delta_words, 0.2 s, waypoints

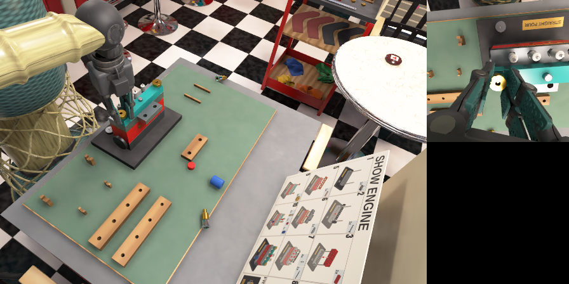R -179 543 485, 0 100 -1, 79 0 62, 22. Base. Camera 724, 8 80 60, 100 -10 0

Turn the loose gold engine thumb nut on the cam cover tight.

R right 1 near 1 cw 1 close 22 B500500500
